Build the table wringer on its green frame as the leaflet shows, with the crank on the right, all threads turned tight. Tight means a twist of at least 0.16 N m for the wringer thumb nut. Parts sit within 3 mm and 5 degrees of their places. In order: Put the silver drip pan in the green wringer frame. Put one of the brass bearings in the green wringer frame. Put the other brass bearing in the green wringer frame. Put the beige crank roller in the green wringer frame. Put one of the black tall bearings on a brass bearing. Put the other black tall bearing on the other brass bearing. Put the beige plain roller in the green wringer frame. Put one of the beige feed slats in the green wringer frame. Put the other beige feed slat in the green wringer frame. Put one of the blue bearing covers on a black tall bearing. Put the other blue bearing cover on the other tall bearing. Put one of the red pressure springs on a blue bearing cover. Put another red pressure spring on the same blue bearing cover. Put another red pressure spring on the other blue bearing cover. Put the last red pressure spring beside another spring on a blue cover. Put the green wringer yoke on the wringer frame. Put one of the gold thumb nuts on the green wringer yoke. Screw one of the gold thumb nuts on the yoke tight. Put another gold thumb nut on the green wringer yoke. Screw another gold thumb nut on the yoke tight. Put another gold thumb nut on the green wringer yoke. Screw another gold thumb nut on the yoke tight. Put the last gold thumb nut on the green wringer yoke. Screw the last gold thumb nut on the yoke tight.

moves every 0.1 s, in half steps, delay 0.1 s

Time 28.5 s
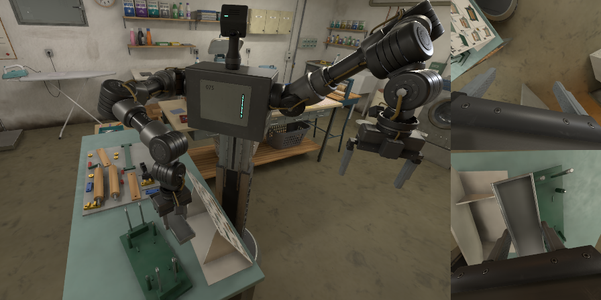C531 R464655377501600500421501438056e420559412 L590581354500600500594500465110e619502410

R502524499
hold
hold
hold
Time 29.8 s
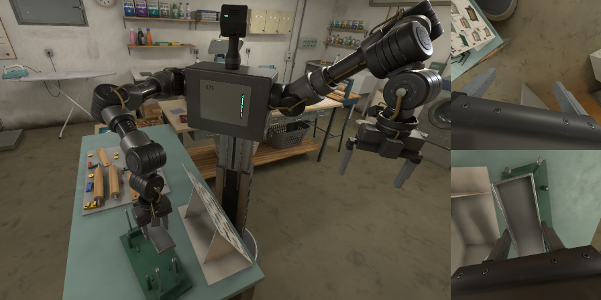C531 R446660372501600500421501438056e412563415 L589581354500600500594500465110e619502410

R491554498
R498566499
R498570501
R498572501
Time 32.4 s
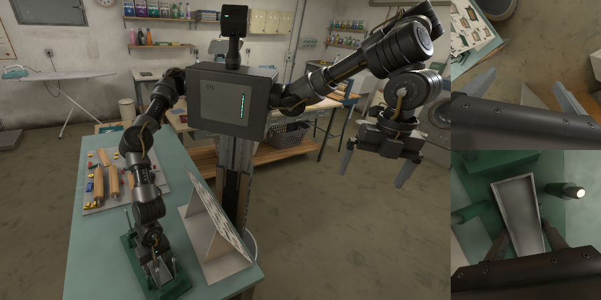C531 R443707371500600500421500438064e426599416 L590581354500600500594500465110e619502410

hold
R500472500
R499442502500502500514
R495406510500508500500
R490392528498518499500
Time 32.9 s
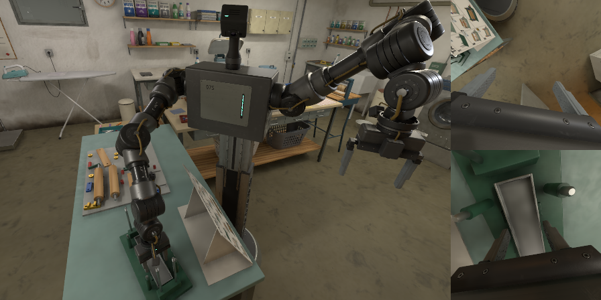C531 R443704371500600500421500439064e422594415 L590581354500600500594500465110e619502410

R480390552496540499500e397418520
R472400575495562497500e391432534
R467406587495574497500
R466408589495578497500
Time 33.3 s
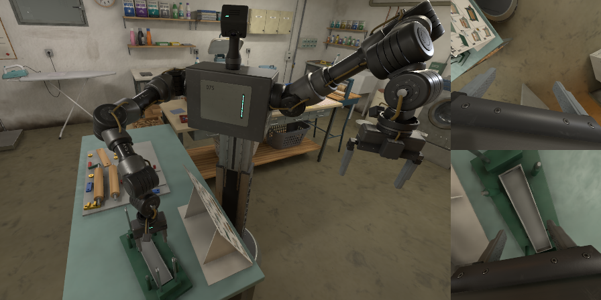C531 R440682380500600497409499460078e404579419 L590581354500600500594500465110e619502410

R468416589495574497500
R469424584495570497500
R471446578496564499500
R473470571496560501500e464470527
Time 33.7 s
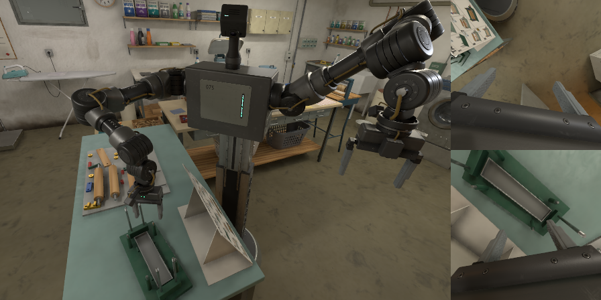C531 R433665397499600492400500508078e386571430 L590581354500600500594500465110e619502410

R471494578497564503500e475474522 Le501500502
R465510586497570503500e477488521
R463526592497574503500e475512522
R462536597497576503500e483524520
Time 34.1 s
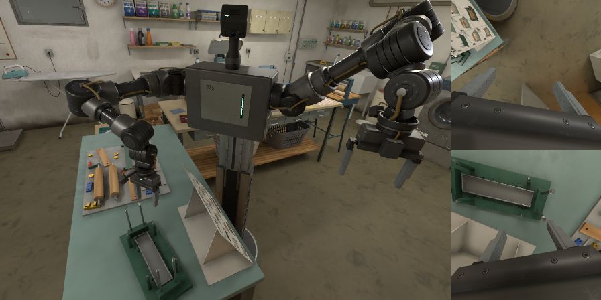C531 R428661410495599490410500544078e380566435 L590581354500600500594500465110e619502410

R464542596497576505500e495520506 Le500500500
R463542594498576507500e504520499
R464540596500576508500e502526499
R465544598502576508500
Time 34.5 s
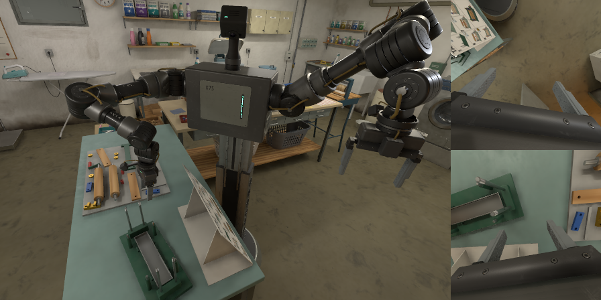C531 R420669430486599492449500586078e378570437 L589580354500600500594500465110e618502410

R464540596504576507500
R463540599505578509500
R463540601503578510500
R465540598503576510500
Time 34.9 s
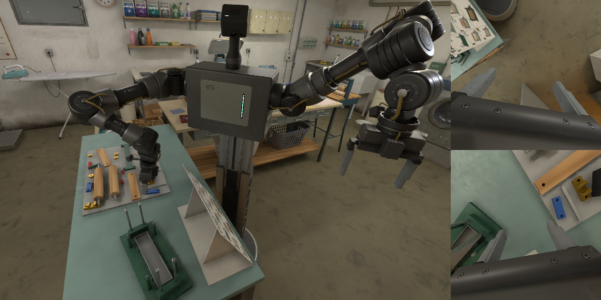C531 R413678450480598503499497600078e376579441 L590581354500600500594500465110e619502410

R466540598502576508500
R468540597502576508500
R469540599502576508500
R468542597502576508500e452540606
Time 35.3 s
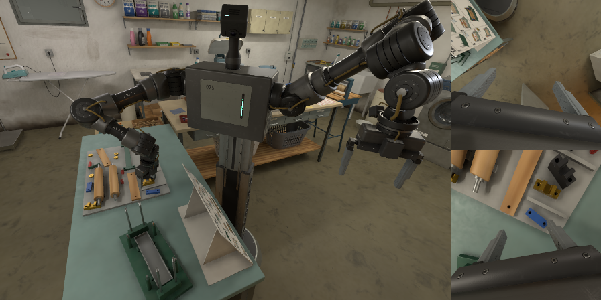C531 R407686469479597515549497587078e369588451 L590581354500600500594500465110e619502410

R470540590502570508500e451536617
R475540576502562506500e460530616
R484538551501540504500e477528590
R490538530501520502500e492532565
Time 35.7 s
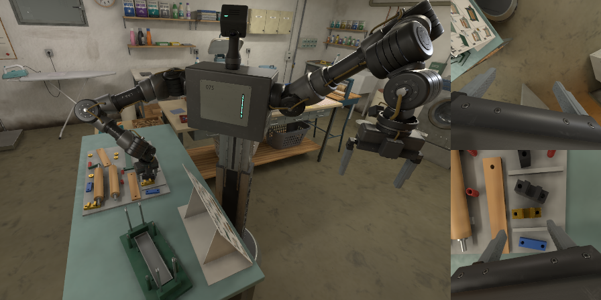C531 R401694486484595526584499554078e361595472 L590581355500600500594500465110e619502410

R498526509
hold
hold
hold
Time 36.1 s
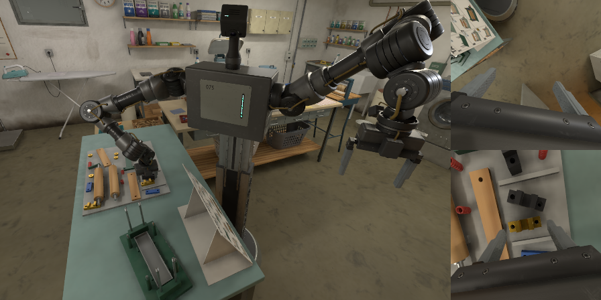C531 R400699490486595527589500546078e360599480 L590581355500600500594500465110e619502410

hold
R496504499500502500500
R493512498
R495530497500502500500
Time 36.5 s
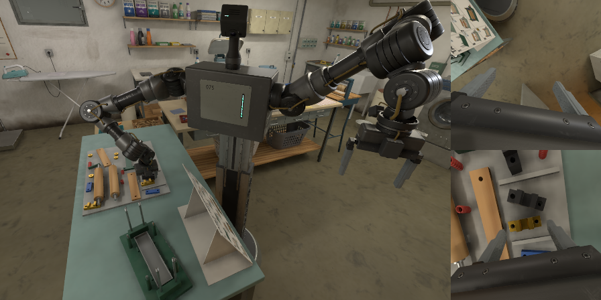C531 R400699490486595527589500546078e360599481 L590581354500600500594500465110e619502410

R500542500
R501540502
R500532500
hold
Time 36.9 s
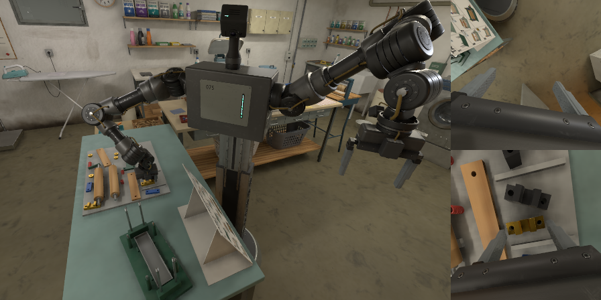C531 R399705490486595528589500545078e361602481 L590581354500600500594500465110e619502410

R500506500
hold
R500500500500500500480
hold
hold
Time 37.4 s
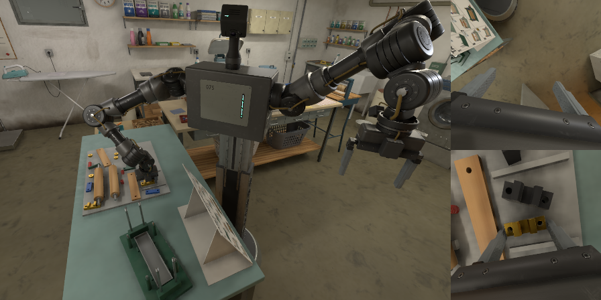C531 R399708490486595528589500546077e361604481 L590581354500600500594500465110e619502410

hold
hold
hold
R501472502
R502440499
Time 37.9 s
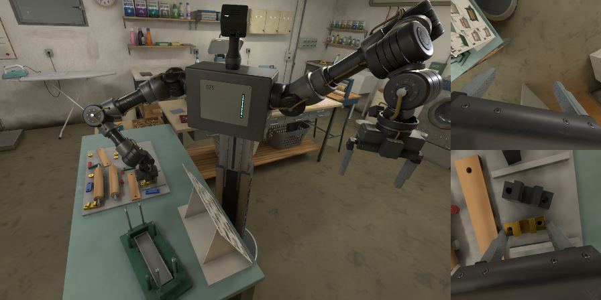C531 R399708490486595528589500546072e361604481 L590581354500600500594500465110e619502410

R505412488500496500500
R510406472500488500500e497454455
R519412446501464502500e519458396
R527424421502440501500e551454341
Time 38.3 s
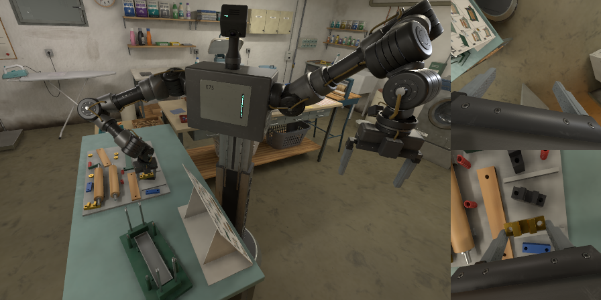C531 R400692487485595526587500550072e359596479 L590581355500600500594500465110e619502410

R535434400502424501500e584442306
R536440391502420501500e602432317
R540442388501420502500e609422340
R542442389500422500500e601420378
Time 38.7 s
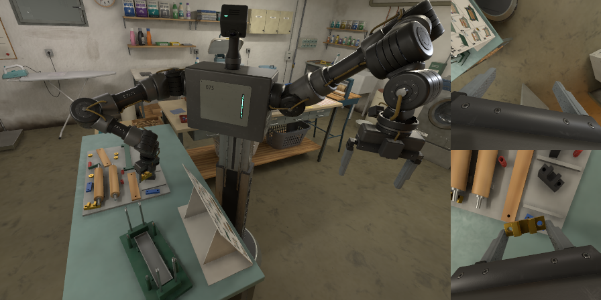C531 R406680470475595518557500582072e372586447 L590581354500600500594500465110e619502410

R542442389500422500500e596408401
R540444390500422500500e579412430
R542444387500422500500e565420451
R544446389500422500500e541432475
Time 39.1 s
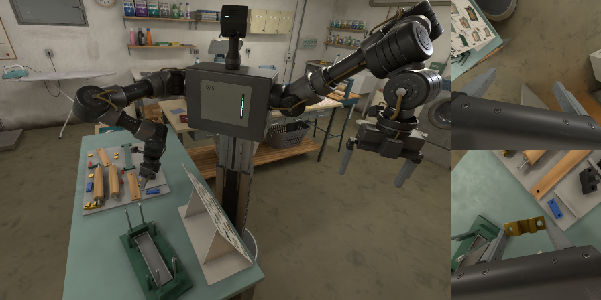C531 R414669448469595502507500600072e391569426 L590581354500600500594500465110e618502410

R544454389498422501500
R543468393498424499500
R543482393499424498500
R545492391499422498500
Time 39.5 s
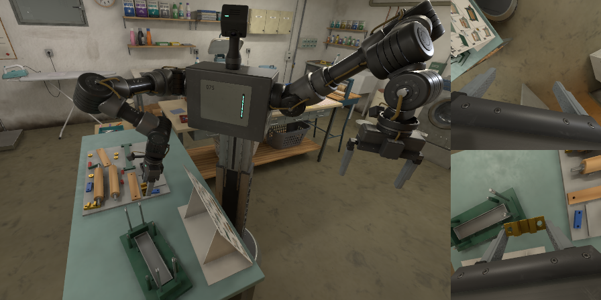C531 R424660424473595485450500587072e396558423 L590581354500600500594500465110e619502410

R547500390498422499500
R547500390498422499500
R549498390498422501500
R549498391498422499500
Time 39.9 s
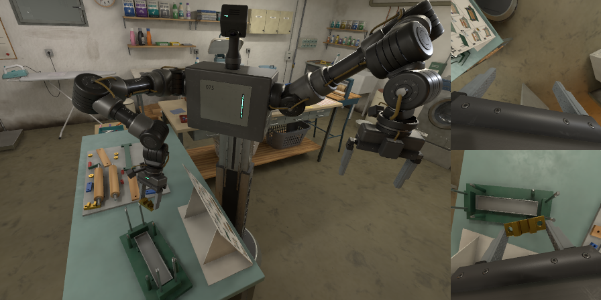C531 R432660405483595475417500555072e394559424 L590581354500600500594500465110e619502410

R550498395498422499500
R548498394499422498500
R548498394499420498500
R548500396498422499500e526504484
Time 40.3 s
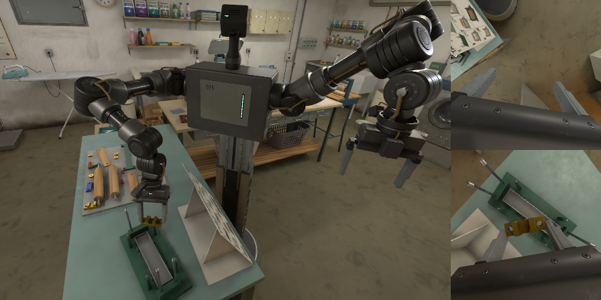C531 R441659384498595470400499505072e394561424 L590581354500600500594500465110e619502410

R549500398498424499500e543504475
R545498405498430499500e550500473
R536498425499442498500
R524498447498460499500
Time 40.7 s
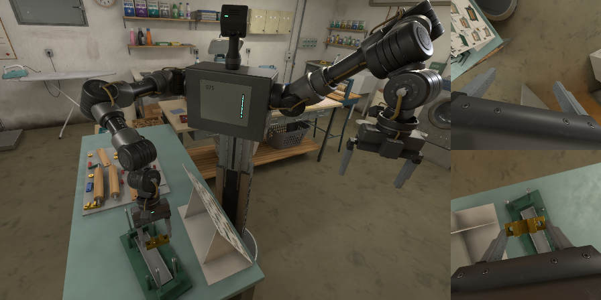C531 R452659362515595474413500450072e402562419 L590581354500600500594500465110e619502410

R511498474498478499500
R502500491
hold
hold
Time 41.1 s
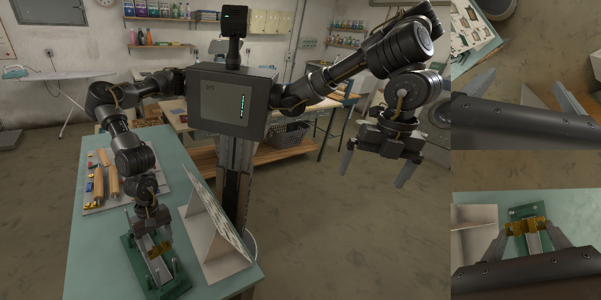C531 R454659357519595475421500438072e407562417 L590581354500600500594500465110e619502410

hold
R514498485
R524500470
R528506467
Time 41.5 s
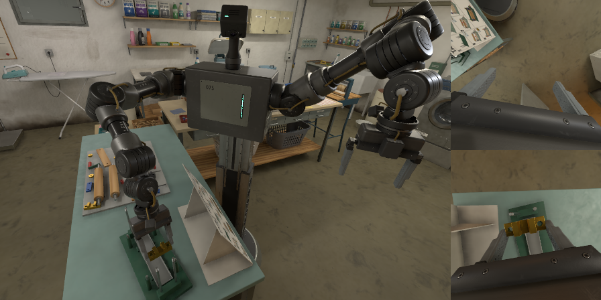C531 R455659355519595475421500439072e408562416 L590581354500600500594500465110e619502410

R520512475
R511520488
R503526497
R498526501
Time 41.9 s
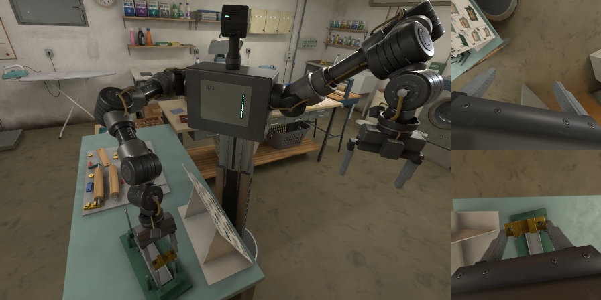C531 R459662351519595476421500439072e415566413 L590581354500600500594500465110e619502410

R498518501
hold
R501502502
hold
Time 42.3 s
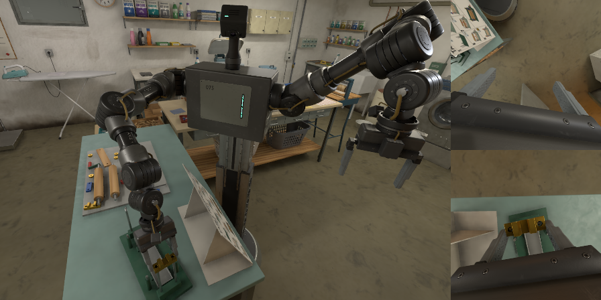C531 R459666351519595475421500439072e415569413 L590581354500600500594500465110e619502410

hold
hold
hold
R498520501
R498546501
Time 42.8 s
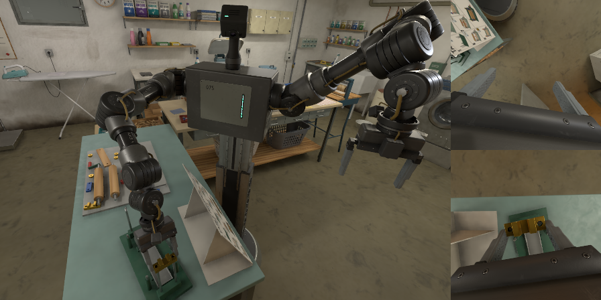C531 R459666351519595475421500439072e415569413 L590581354500600500594500465110e619502410

R501570502
R500582500
R498582501
R498582501
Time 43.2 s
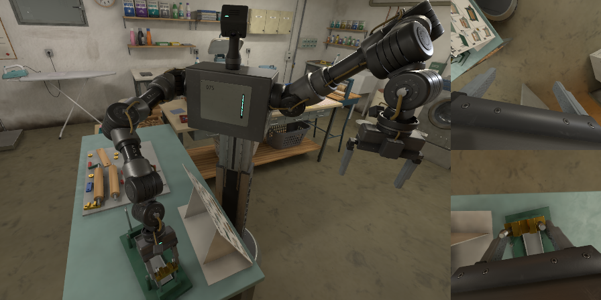C531 R459680351519595476421500439072e418578413 L590581354500600500594500465110e619502410

R499580502
R500574500
R500558500
R500538500
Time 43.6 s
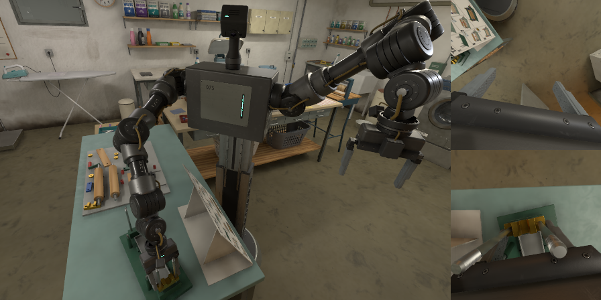C531 R459695351519595476421500438072e424590414 L590581354500600500594500465110e619502410

R500516500
hold
R499500502
hold
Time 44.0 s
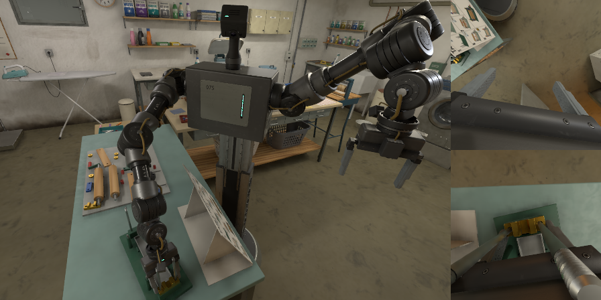C531 R459698350519595475421500439072e426595414 L590581354500600500594500465110e619502410

hold
R500502500500498500510
R500502500500500500508
hold
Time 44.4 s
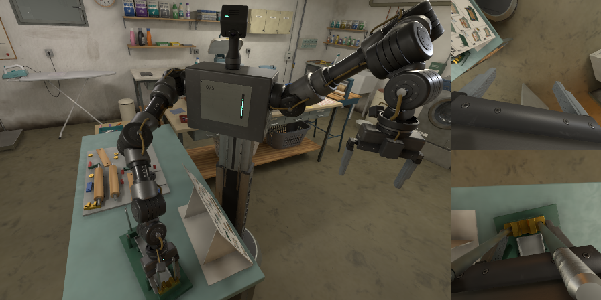C531 R459699351520595475421500438072e426595415 L590581354500600500594500465110e619502410

hold
hold
hold
R501470502
R500438500
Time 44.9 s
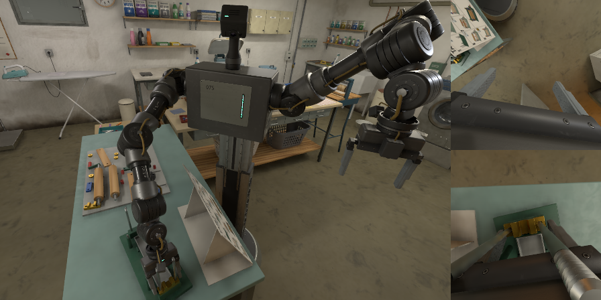C531 R459699351520595475421500439080e426595415 L590581354500600500594500465110e619502410

R498396499
R498376501
R498364501
R495376506500500500503
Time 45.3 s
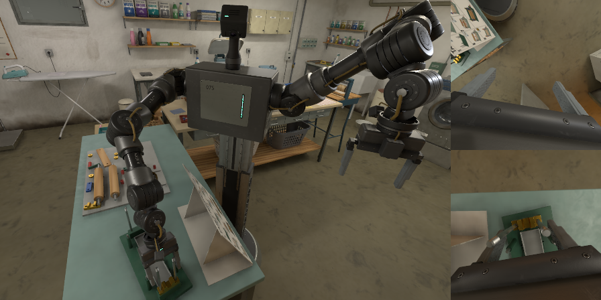C531 R459682351519595475421500439080e419581413 L590581354500600500594500465110e619502410

R485402513502508499500
R471434521502520499500
R450468536502542499500
R429488548500562500500
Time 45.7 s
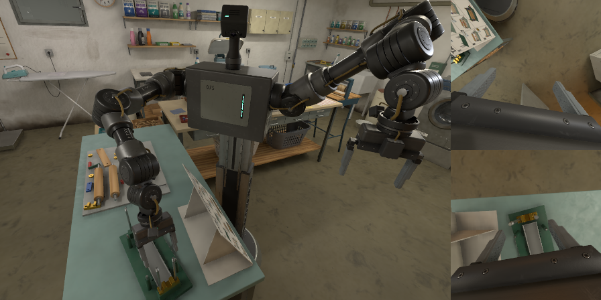C531 R456662353518595474418500443083e411567415 L590581354500600500594500465110e619502410

R415502559502576499500
R409510565502578499500
R407514567500578500500
R408514569501578502500
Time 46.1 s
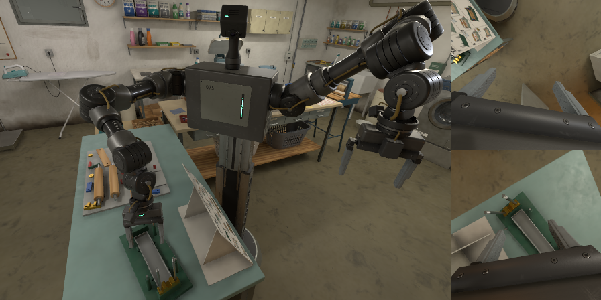C531 R441661363505595469401500487083e397566422 L590581354500600500594500465110e619502410

R408512569502580501500e457504530 Le502500499
R408512569502580499500e463504530
R408514571500580500500e463506530
R409514573500578500500
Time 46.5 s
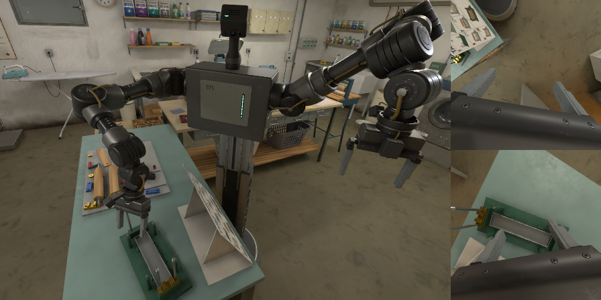C531 R423663377488595471408500539083e387568428 L590581354500600500594500465110e619502410

R408514571502578501500
R407514572502578501500
R411524572502578501500e469512530
R415532573500576500500e473504529
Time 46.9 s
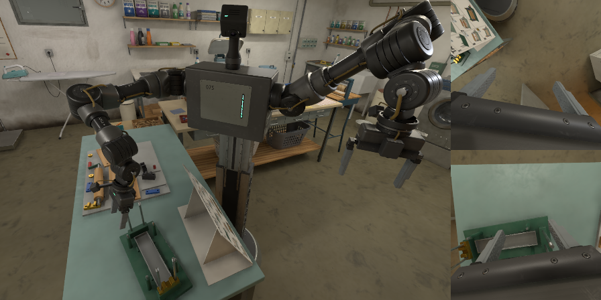C531 R405666391475595481441500581083e380570435 L590581354500600500594500465110e619502410

R415538573500576500500e470504532
R413538572500576500500
R412542574502580499500
R413540574502578499500
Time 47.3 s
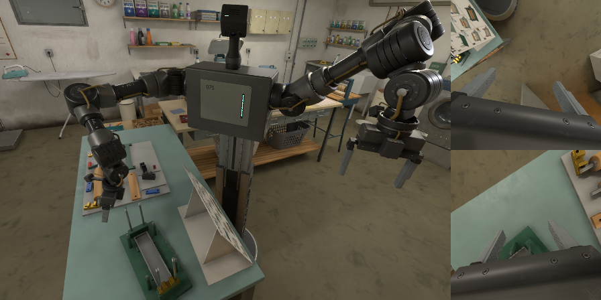C531 R390672404470595494483501598083e373572442 L590581354500600500594500465110e619502410

R416540575500578500500
R416540575500578500500
R416540575500578500500
R416540575500578500500e474522547
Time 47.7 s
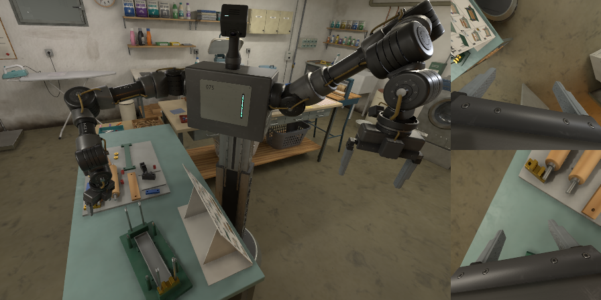C531 R371681420472595513542500591083e366578453 L590581354500600500594500465110e619502410

R419540572500578500500e478520546
R421540570500576500500
R429540563500572500500
R439538554501564502500
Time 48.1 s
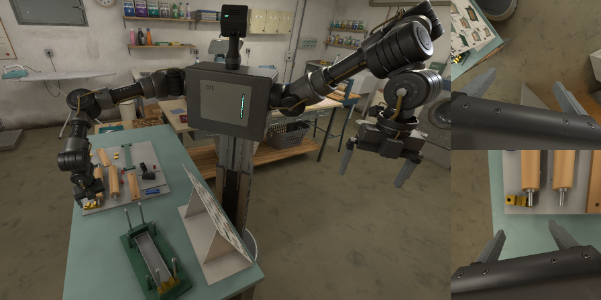C531 R355689435483595525582500557083e362583462 L590581354500600500594500465110e619502410

R458540535501540502500
R477540519500518500500
R493528506
hold
